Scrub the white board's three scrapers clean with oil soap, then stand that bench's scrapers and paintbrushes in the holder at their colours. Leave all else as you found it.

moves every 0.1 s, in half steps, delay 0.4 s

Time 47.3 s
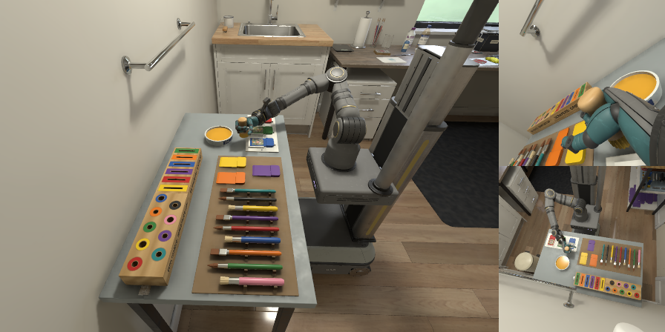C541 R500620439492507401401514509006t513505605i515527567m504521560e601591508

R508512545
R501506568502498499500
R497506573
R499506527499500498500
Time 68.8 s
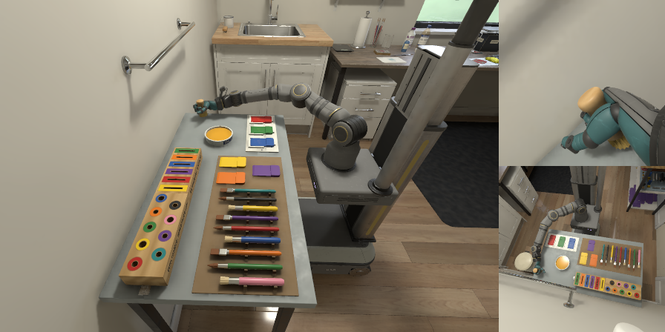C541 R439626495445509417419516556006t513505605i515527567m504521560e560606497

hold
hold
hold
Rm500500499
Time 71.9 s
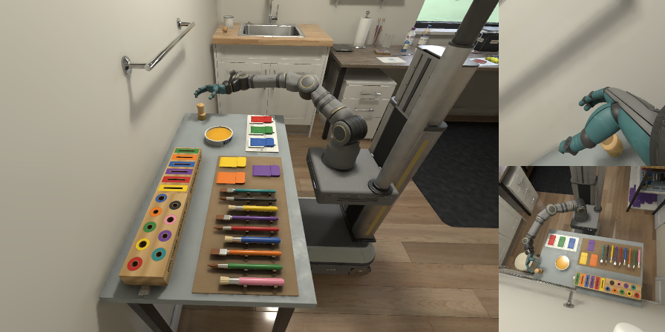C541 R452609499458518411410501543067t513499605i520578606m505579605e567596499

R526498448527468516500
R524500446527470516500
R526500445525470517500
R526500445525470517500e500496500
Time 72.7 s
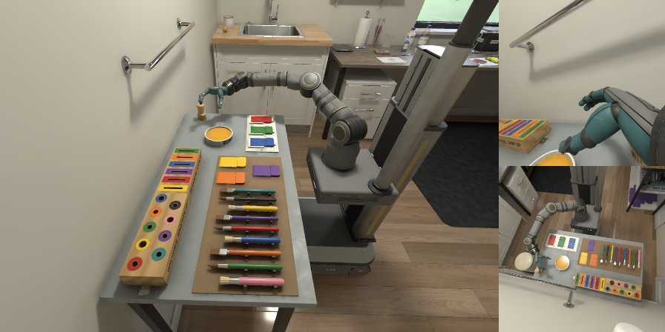C541 R463609479486544411404472501067t513499605i520578606m505579605e568594499

R527504447527468516500
R526504445527470516500
R528504444525470517500
R529506445527470516500
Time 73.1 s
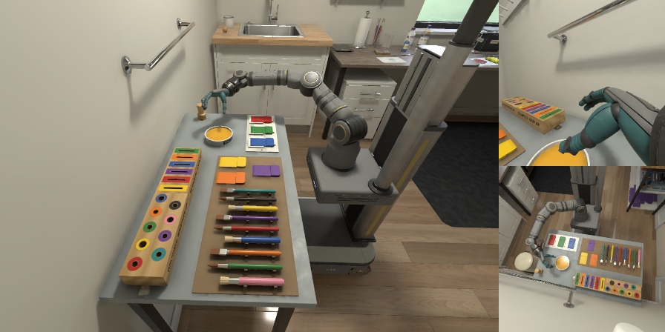C541 R468611470497558419410464477067t513499605i520578606m505579605e568591498

R527508447527470516500
R527508447528470518500
R528508444526470519500
R528508444527470516500
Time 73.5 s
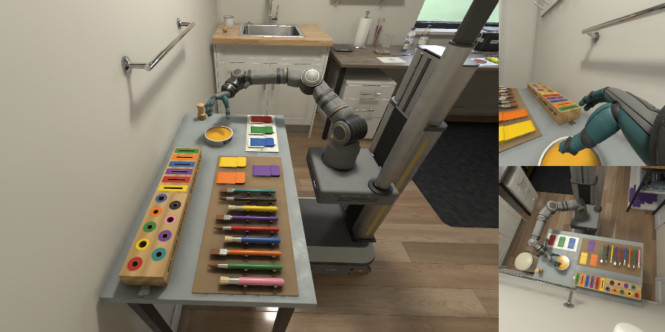C541 R473612461504570429419461456067t513499605i520578606m505579605e568589496

R529510445527470516500
R529510445527470516500
R529510445527470516500
R529512445527470516500
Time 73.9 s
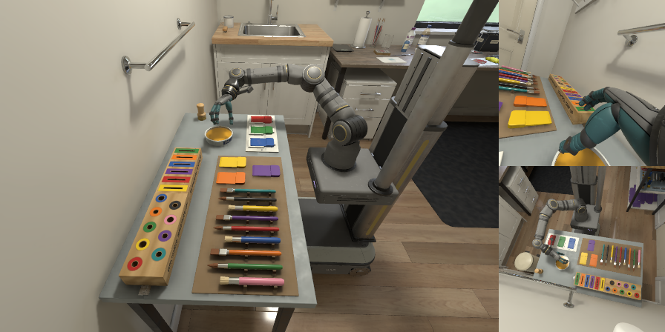C541 R479614450508584446437462432067t513499605i520578606m505579605e568584492

R529514445527470516500
R529516445527470516500
R529516445527470516500
R527518447528470518500
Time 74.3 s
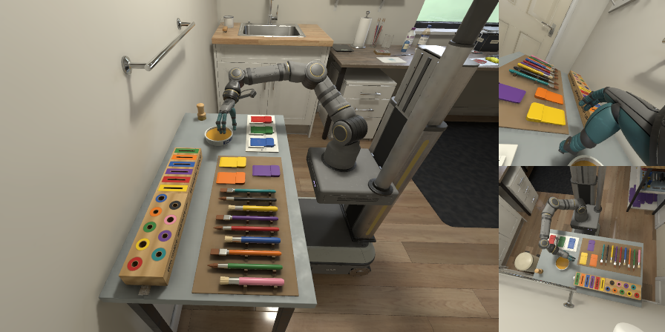C541 R484617440508593463455470416067t513499605i520578606m505579605e568579488

R527520449526470519500
R528524451525470517500
R527528456523474514500
R521534463518480510500
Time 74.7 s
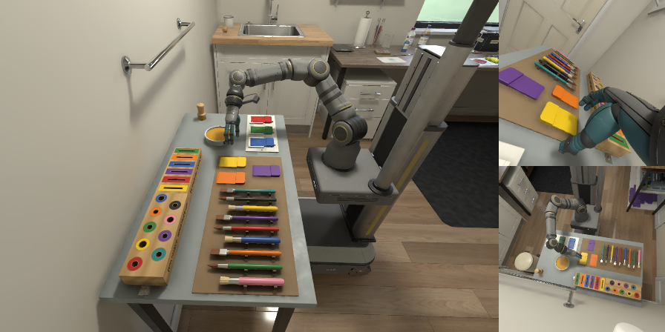C541 R489620432504598479473481406067t513499605i520578606m505579605e568575484

R512530475512488507500
R507516488505494504500
hold
hold
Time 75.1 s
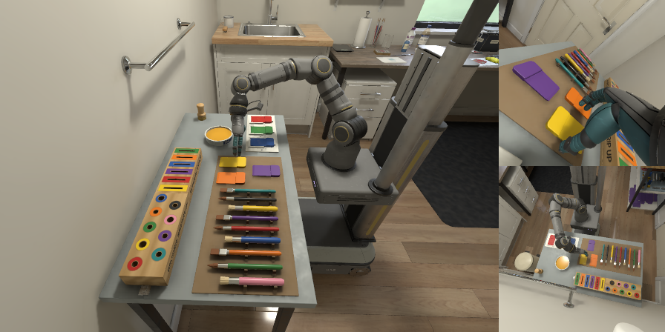C541 R495625422495600497494497400067t513499605i520578606m505579605e568571478

hold
R500524500
R500548500
R500556500
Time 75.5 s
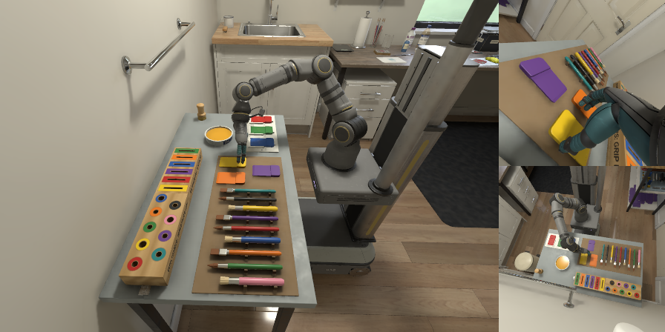C541 R496628420492600500498500400067t513499605i520578606m505579605e567571478

R500544500
R498526501
hold
hold
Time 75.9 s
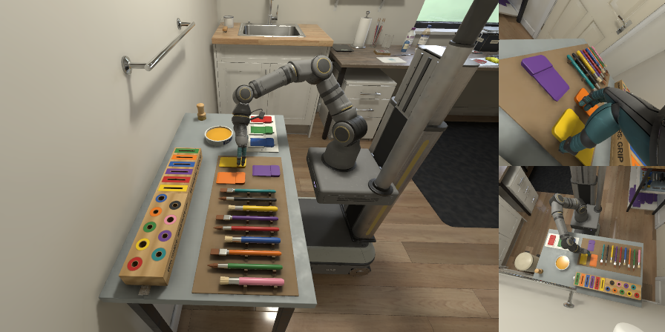C541 R496633420492600500498500400067t513499605i520578606m505579605e566572479

hold
R500504500t500504500i500495500m500494500
R500502500t500510500i500489500m500489500
Rt500508500i500494500m500497500
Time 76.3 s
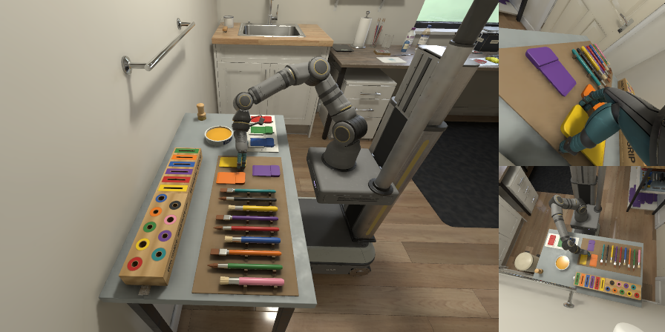C541 R496637420492600499498499400067t513499605i520579605m505579605e565573479

Rm500498500
R499500503t501512499i499492500m500496499
R501496502t501517499i499489500m500492499
R504484502m500492499
R507470500500500500500t500516499i500490500m500489499
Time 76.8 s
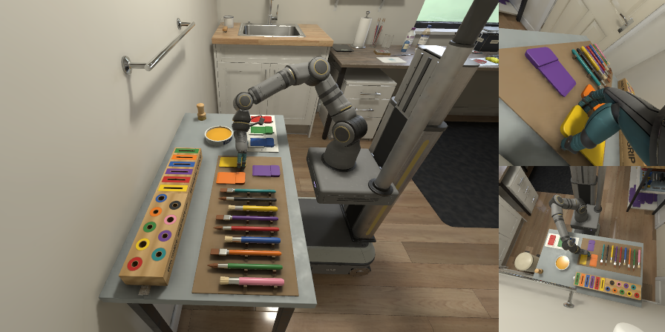C541 R496637420492600500498500400057t513504605i520575605m505572605e566573479

R504454499495504496500t500516498
R497444499491510489500t500517498
R488442496483516485500i499492499
R482446495479522478500
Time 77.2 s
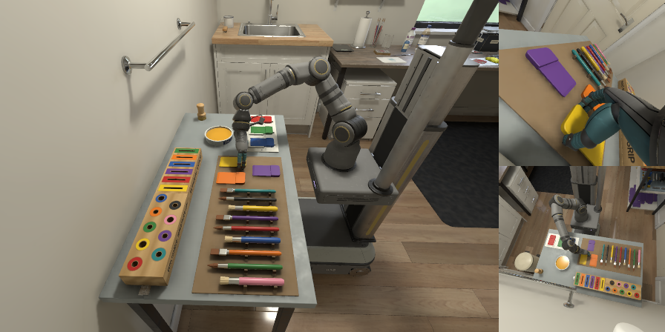C541 R496635420492600500498500400051t513508605i520572605m505572605e567572479

R476450492475524476500
R470454491475524476500
R466458489475524476500
R464464488475526476500
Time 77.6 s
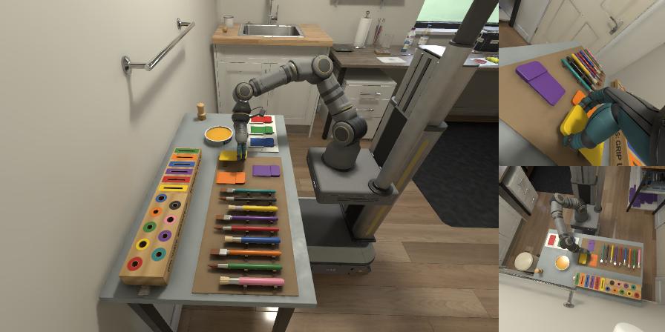C541 R496626419499600493491493401051t512507605i520571605m505571605e567572479

R461466485475526476500
R460470483473526477500
R457472482473526477500
R456476483473526477500
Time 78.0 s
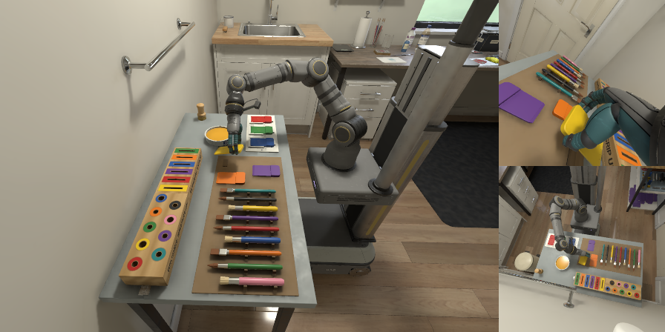C541 R491618417511597479476482405051t512507605i520571605m505571605e563574478

R456478481475524476500
R456480481475524476500
R455482479475526476500
R454484477473526477500
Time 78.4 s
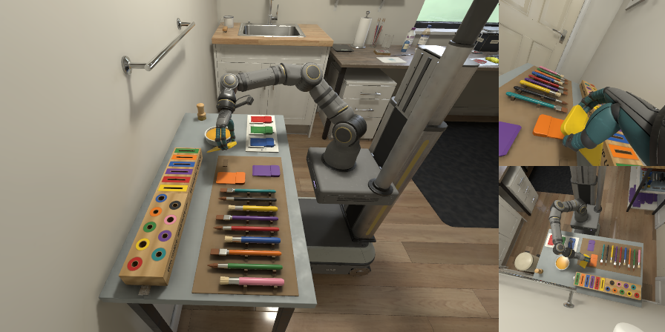C541 R484612413521589460456472414051t512507605i520571605m505571605e558579477

R454486477473526477500
R454488477475526476500
R456490476475526476500
R458490475475526476500
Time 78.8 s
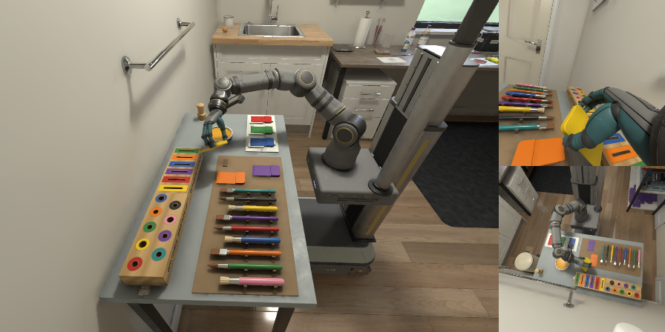C541 R476608409526578443439468428051t512507605i520571605m505571605e553583475

R456492476475526476500
R456494473475526476500
R455496472473526477500
R457498471473526477500
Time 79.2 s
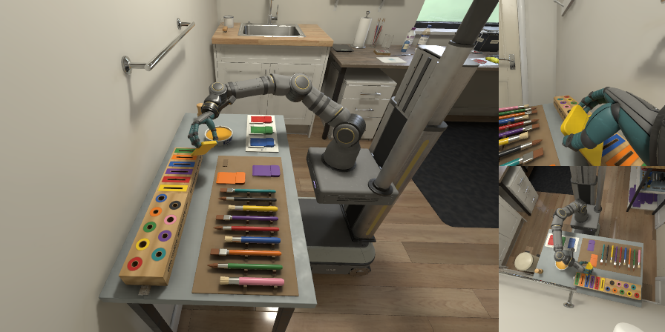C541 R467605403527560425421468447051t512507605i520571605m505571605e549588473

R459498470475526476500
R460500468475526476500
R464502466475526476500
R464504464475526476500
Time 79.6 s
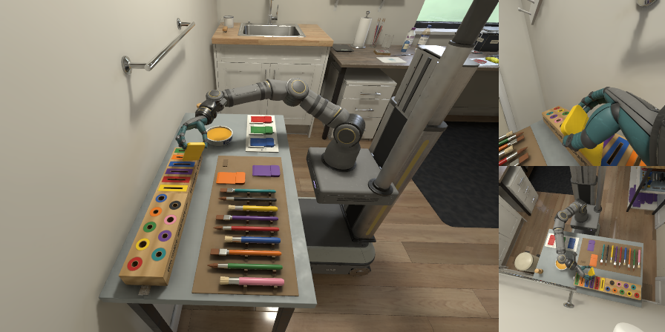C541 R458603397521543412410475466051t512507605i520571605m505571605e546592470

R468506461475526476500
R469508460476524478500
R477510458479520483500
R484512460485514488500
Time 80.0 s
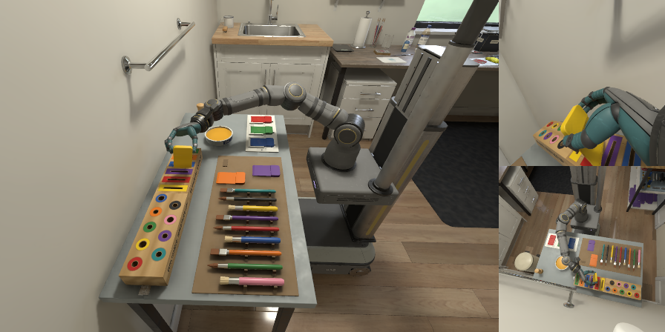C541 R451603391511525404402486485051t512507605i520571605m505571605e544595467

R491510472493508493500
Rt502518498i500493500
hold
hold
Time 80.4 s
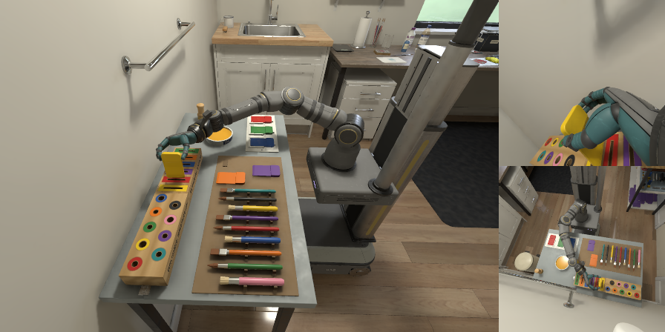C541 R445604383500510400400498500051t512507605i520571605m505571605e541598464

R501498502
hold
hold
hold
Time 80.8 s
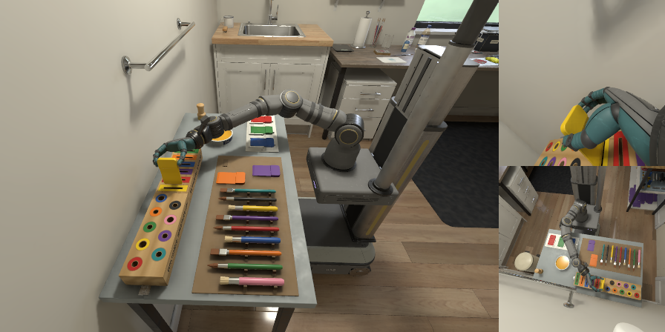C541 R444605380498508400400501502051t513507605i520571605m505571605e541599463

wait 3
R499500491501500502500
R498504482505502504500
R499508484
R500512493
R500520500
R498530501
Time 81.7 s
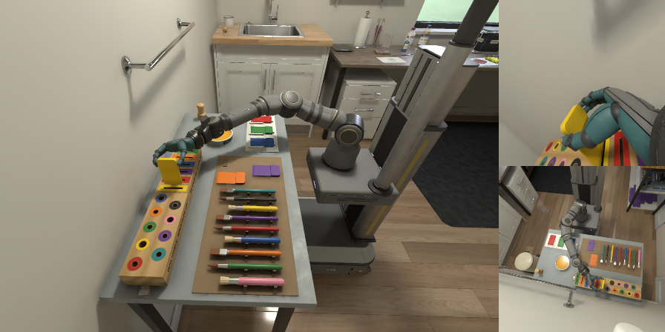C541 R444605379497509400400499503051t513507605i520571605m505571605e541599462

R500538500
R500542500
R501542502
R501536502
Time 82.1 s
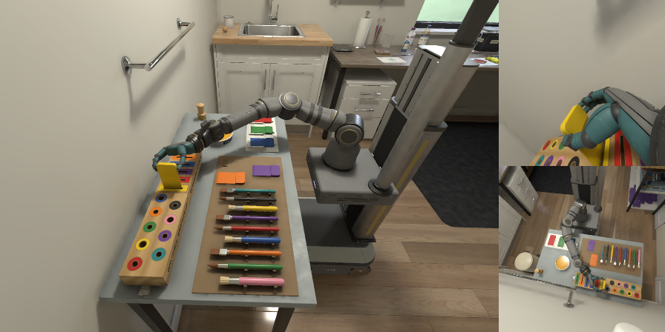C541 R444609378497510401400499503051t513507605i520571605m505571605e540601462

R501522502
hold
hold
hold
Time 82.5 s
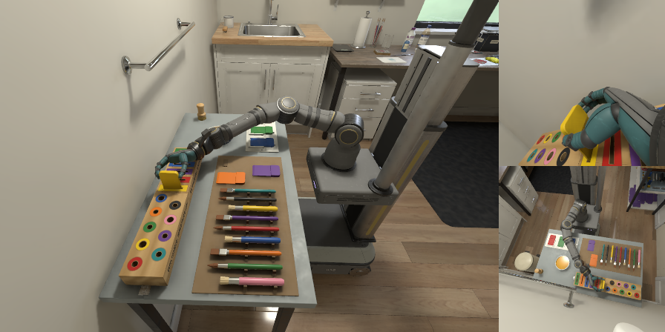C541 R444617378497510401400499503051t513507605i520571605m505571605e539607463

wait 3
R501498502
Rt500517498i500492500
hold
hold
Rt500509500i500496500m500495499
Rt501500500i499500500m499500500
Rt500499500i500501500m500501500
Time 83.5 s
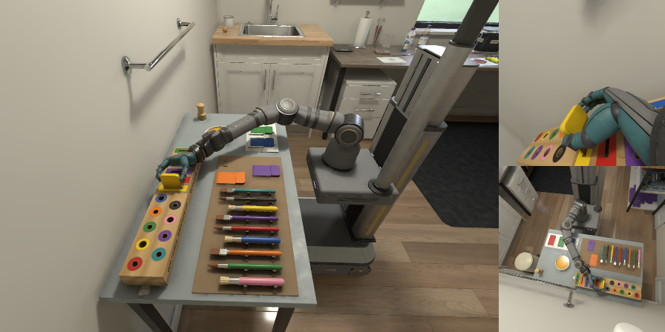C541 R444618378497510401400499503051t513507605i520571605m505571605e539607463

Rt500499500i500502500m500502500
Rt500499500i500503500m500502500
Rt500498500i500503500m500503500
Rt500494500i500506500m500506500
